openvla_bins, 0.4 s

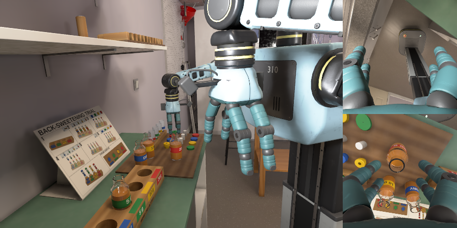R 11 68 1033, 6 97 24, 7 24 -97, 62, tips 19 -39 131, 19 39 131, -19 39 131, -19 -39 131. L 107 56 378, 7 97 25, -26 -22 94, 112, tips 19 66 131, 19 -66 131, -19 -66 131, -19 66 131. Base. Camera 485, -6 -97 -25

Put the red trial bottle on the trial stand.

129 128 129 128 128 128 142 128 128 128 128 128 128 128 128 128 128 128 128 128 128 128 128 128 128 255 128 128 128 128 128 128 128 128 128 128 128 128 128 128 128
